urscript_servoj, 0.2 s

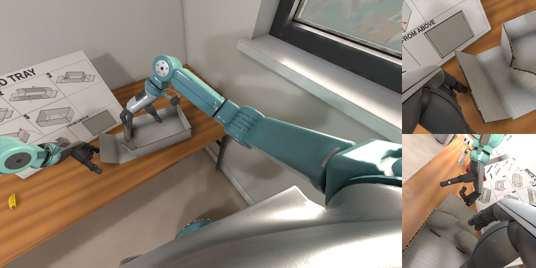R joints 61 1 -36 69 64 -82 -47, 547 45 110, 1 12 -99, 6 99 12, 96, tips 15 -10 124, 21 102 125, 4 104 125. L joints 72 60 -82 104 68 -52 65, 498 239 37, -26 -41 -88, -94 -12 33, 68, tips 15 10 124, 15 -103 125, 6 -43 75. Torso joints 263. Base. Camera 153 -26 526, 53 -21 -82, -37 -93 0
servoj([1.0699, 0.0197, -0.6370, 1.2086, 1.1111, -1.4259, -0.8127]) # right
rq_move(0) # right
set_thumb([0.015, -0.010, 0.124]) # right
set_index([0.021, 0.102, 0.125]) # right
set_middle([0.004, 0.104, 0.125]) # right
servoj([1.2521, 1.0552, -1.4269, 1.8161, 1.1807, -0.9154, 1.1275]) # left
rq_move(76) # left
set_thumb([0.015, 0.010, 0.124]) # left
set_index([0.015, -0.103, 0.125]) # left
set_middle([0.006, -0.043, 0.075]) # left
set_torso([0.263])
set_base([0.000, 0.000, 0.0000])

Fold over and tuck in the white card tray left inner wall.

servoj([1.0310, -0.0275, -0.6822, 1.1872, 1.1375, -1.2745, -0.8029]) # right
set_index([0.021, 0.104, 0.125]) # right
servoj([1.2502, 1.0537, -1.4278, 1.8136, 1.1798, -0.9131, 1.1271]) # left
set_thumb([0.015, 0.009, 0.124]) # left
set_base([0.000, 0.000, -0.0003])
